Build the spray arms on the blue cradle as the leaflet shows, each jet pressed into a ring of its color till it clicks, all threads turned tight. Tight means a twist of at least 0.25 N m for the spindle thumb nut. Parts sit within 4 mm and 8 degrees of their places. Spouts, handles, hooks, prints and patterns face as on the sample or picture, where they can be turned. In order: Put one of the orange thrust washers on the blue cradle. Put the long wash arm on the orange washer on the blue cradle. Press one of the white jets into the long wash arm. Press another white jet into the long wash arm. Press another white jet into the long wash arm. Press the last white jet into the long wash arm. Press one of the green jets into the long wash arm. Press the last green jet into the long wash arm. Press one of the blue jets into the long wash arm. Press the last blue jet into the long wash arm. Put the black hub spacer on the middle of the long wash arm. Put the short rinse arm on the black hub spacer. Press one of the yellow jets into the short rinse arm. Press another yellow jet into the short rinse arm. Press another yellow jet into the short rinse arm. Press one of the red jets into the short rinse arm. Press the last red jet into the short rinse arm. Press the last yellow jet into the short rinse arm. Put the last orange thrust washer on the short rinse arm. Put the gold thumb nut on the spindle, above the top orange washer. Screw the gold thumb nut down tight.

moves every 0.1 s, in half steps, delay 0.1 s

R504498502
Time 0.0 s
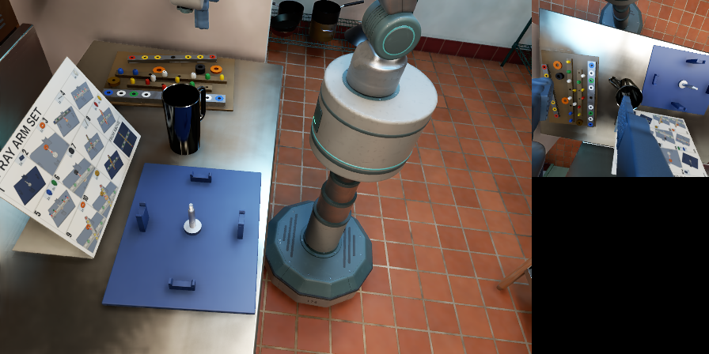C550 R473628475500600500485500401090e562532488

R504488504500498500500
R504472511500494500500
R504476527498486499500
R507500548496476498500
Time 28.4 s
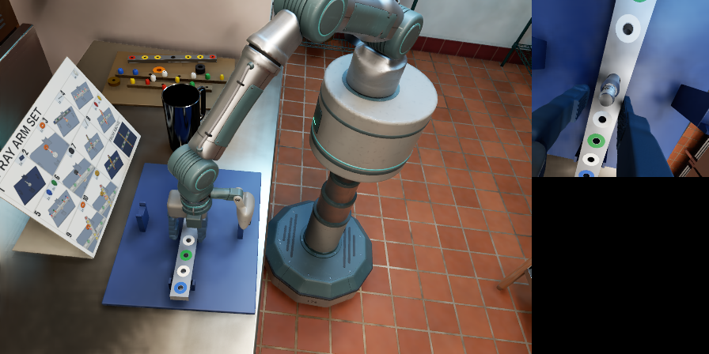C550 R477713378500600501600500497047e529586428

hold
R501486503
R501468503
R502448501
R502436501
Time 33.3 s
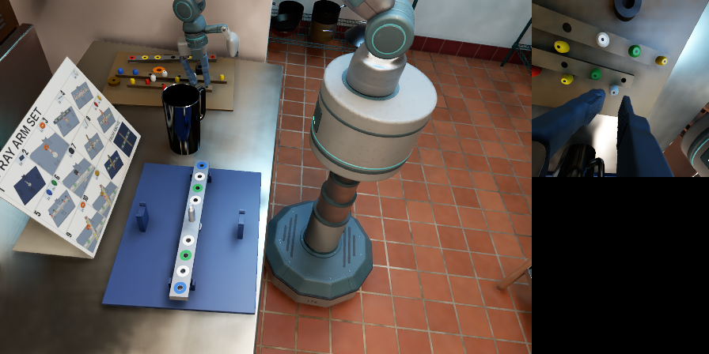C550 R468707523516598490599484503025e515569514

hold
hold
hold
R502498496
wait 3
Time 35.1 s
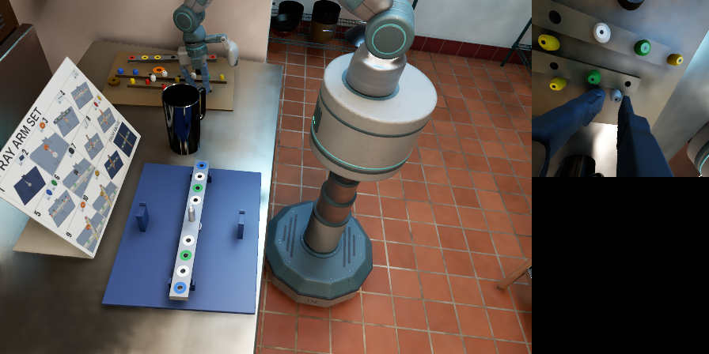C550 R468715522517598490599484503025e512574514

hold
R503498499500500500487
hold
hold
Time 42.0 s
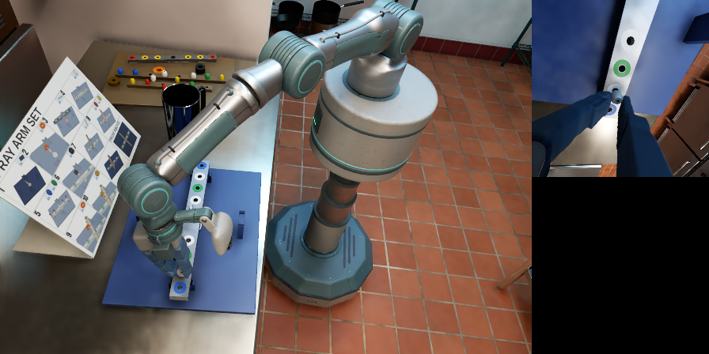C550 R473703350523597489597477497015e524614421

R507504504
R507506504500500500500
hold
hold
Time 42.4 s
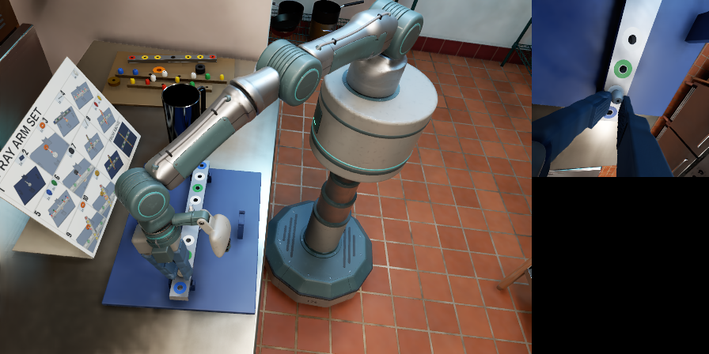C550 R473705350525596488597474497015e523618421

hold
hold
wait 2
R506496505
hold
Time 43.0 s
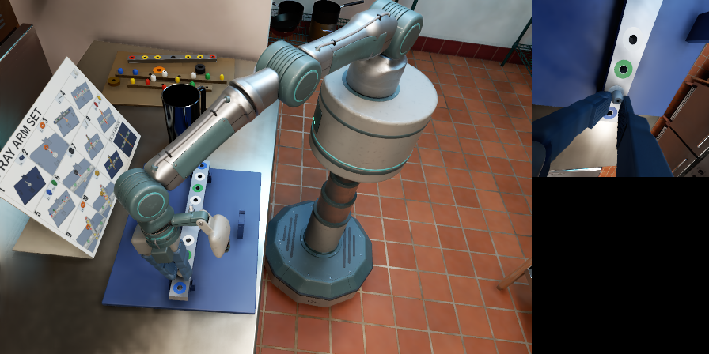C550 R473706349525596488597474497015e523619421

hold
hold
hold
R505502503500500500490
R505506503
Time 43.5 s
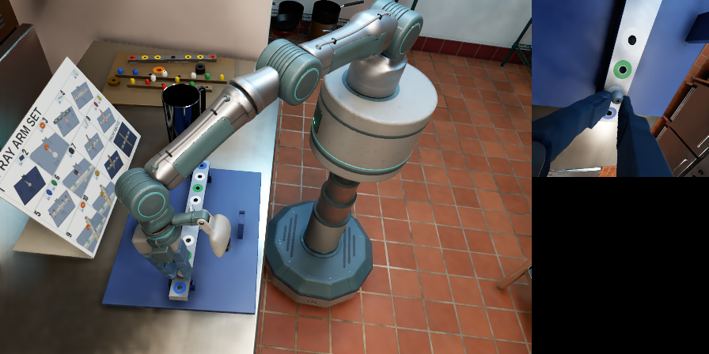C550 R473706350525596488597474497015e523618421

R505506503
R504504504
R505510503
R505516503
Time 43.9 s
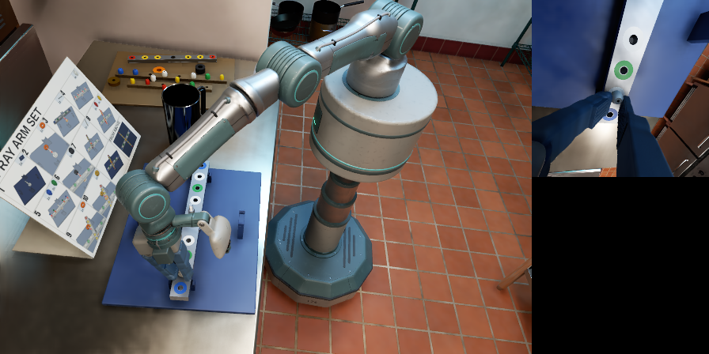C550 R474707350525596488597474497015e523619421

R508524502
R508528502
R508528502
R508526502
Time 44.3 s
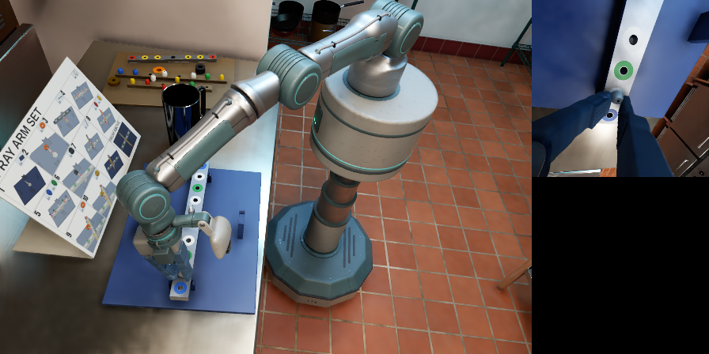C550 R474707350525596489597474497015e523622421

R505514503
R503502504
R503496504
R503494504
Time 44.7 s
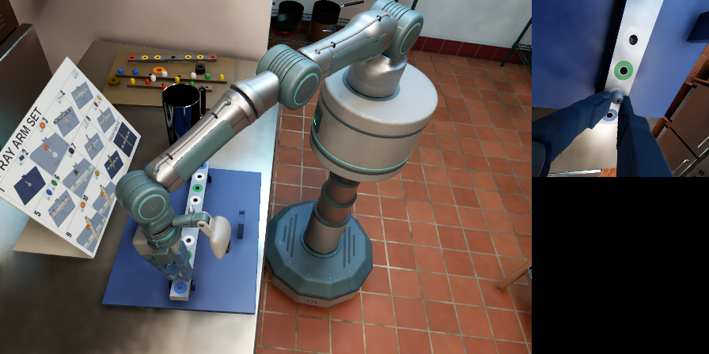C550 R474707350526596489596474497015e523621421

hold
hold
hold
hold
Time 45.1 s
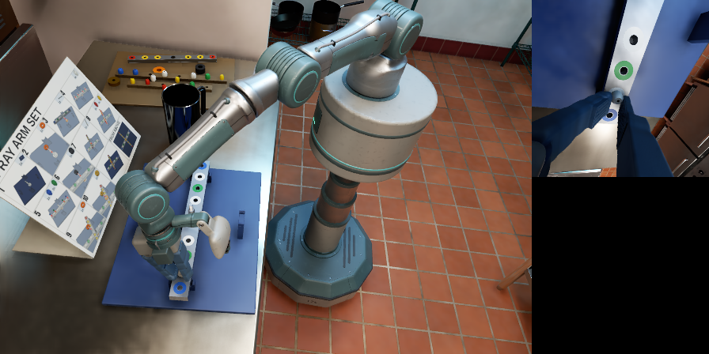C550 R473707350526596488596474497015e523620421

R505494503500500500510
hold
hold
R504496504
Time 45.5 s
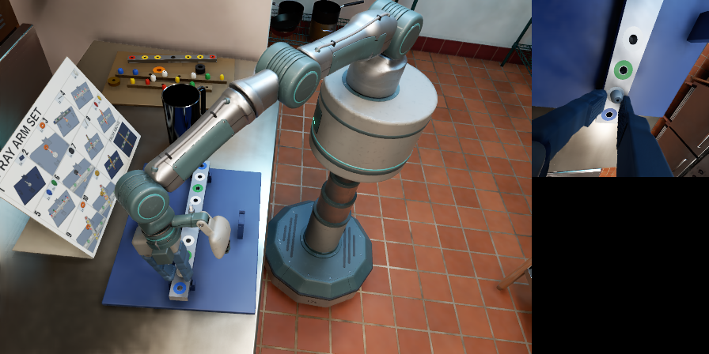C550 R474707349526596488596474497025e523620421

R504494504
R504478504
R505456507
R507430521501504503500
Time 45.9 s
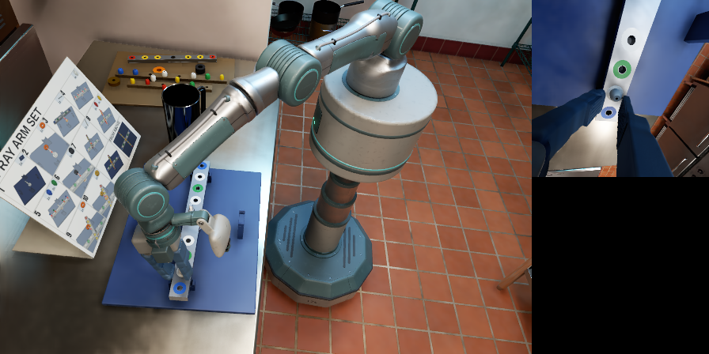C550 R474704350526596489596474497025e523618421

R509418540501508503500
R512424569502510501500
R516444593502512501500
R518462606504512502500
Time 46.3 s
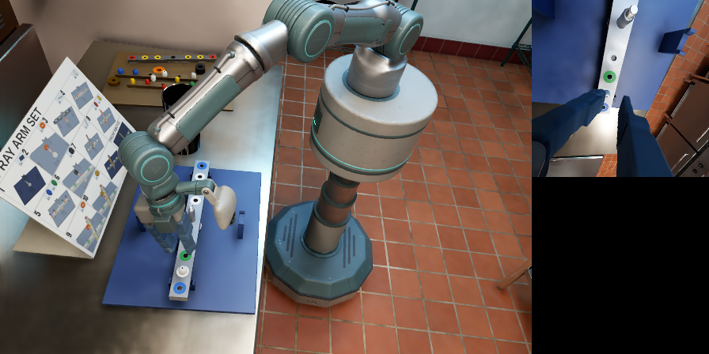C550 R475691357524596488597475492025e525596426

R519474608504512502500
R520484611504510500500
R519490613503510499500
R519492613503510499500
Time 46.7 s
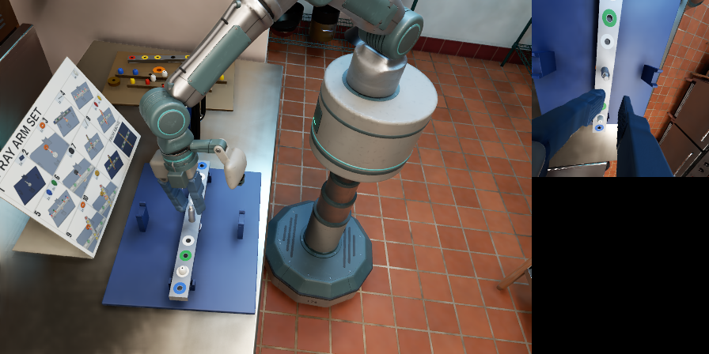C550 R478685382521597487596476483025e528573439

R522494612504510500500
R525492611504510502500
R527492610504510502500
R530490609503508499500
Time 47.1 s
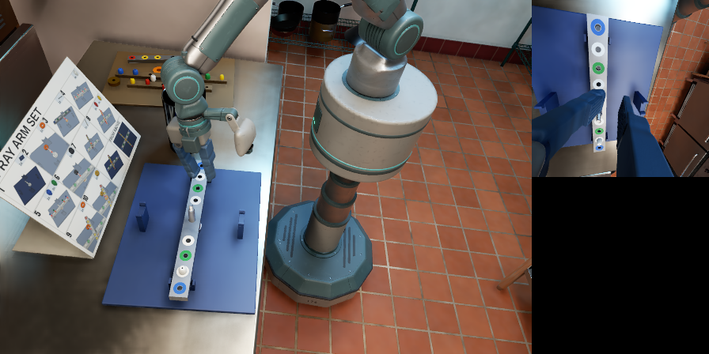C550 R482684406519597487594478475025e531561451

R533488608503504499500
R535486607504502500500
R538486607
R541484606
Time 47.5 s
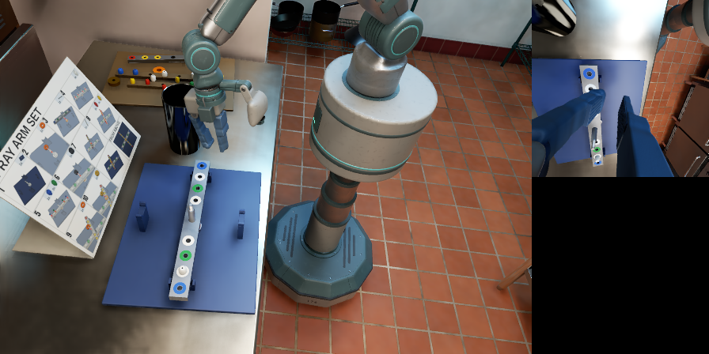C550 R489682428519597487593478471025e536551463

R544484605504500500500
R544482603
R544482603504498502500
R536484606504498502500
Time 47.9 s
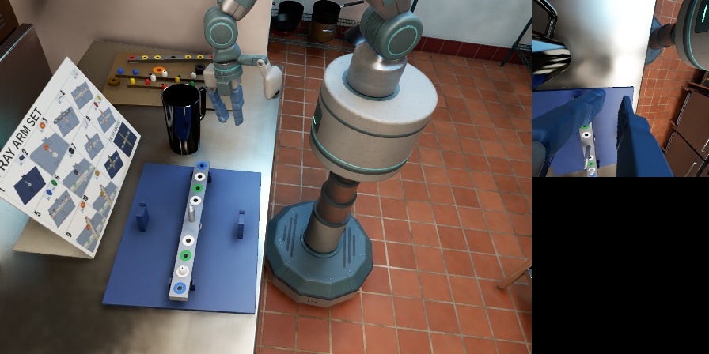C550 R498679450518598489593479471025e542543474

R526486609
R509490612504500500500
R495494612
R482498612504496500500
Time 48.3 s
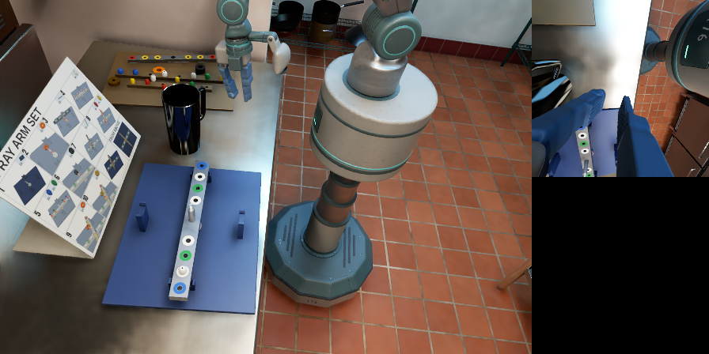C550 R502677473517598490594481471025e548538485

R469502610504494500500
R460504605504494500500
R451506603504494502500
R442508598504494502500
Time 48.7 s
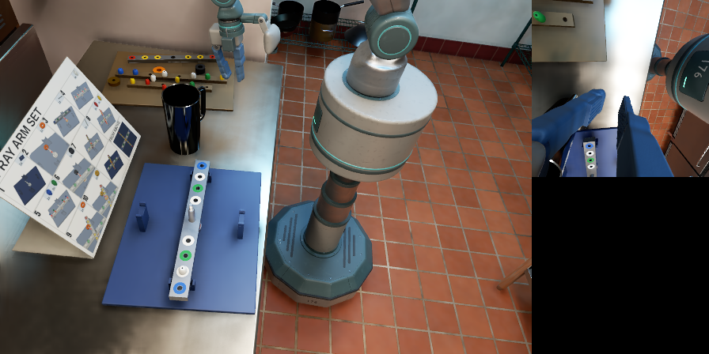C550 R495678495517598492595481474025e544540495

R436512596504494502500
R432514591504494502500
R431516588504494502500
R431520588504494502500
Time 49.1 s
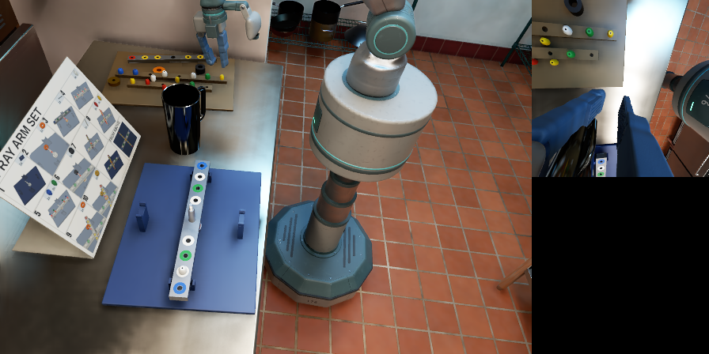C550 R482680515517598493596482477025e536546504

R432526587504494502500
R433536585504492502500
R435546579504492502500
R445558569503494504500
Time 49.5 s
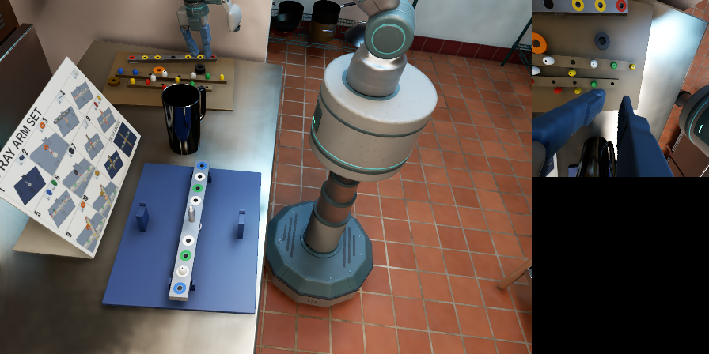C550 R468687533517598495597482482025e525557514

R456566556503494504500
R470568537503494504500
R484562519
R494548504
